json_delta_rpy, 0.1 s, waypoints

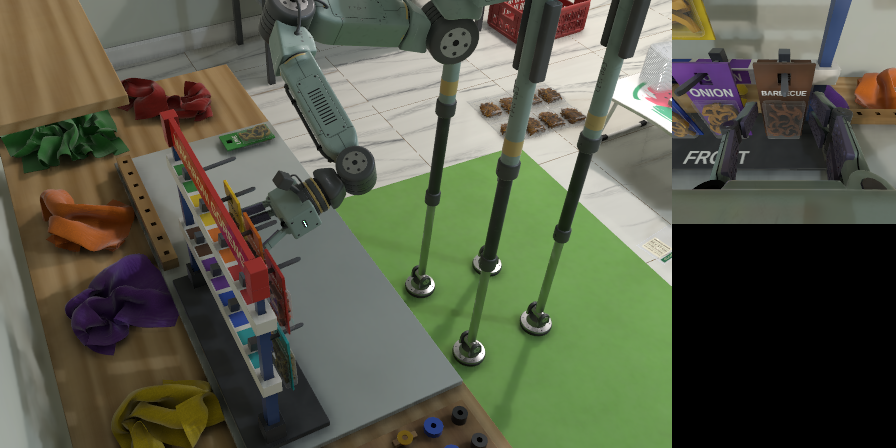R 817 314 899, 95 3 -33, 3 -100 0, 66. Base. Camera 1017 1165 1742, -31 -67 -68, -91 41 0

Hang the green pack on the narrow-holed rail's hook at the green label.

{"arm": {"position": {"x": -1.8, "y": 0.9, "z": 2.0}, "rotation": {"roll": 0.3, "pitch": 0.7, "yaw": 0.3}}}
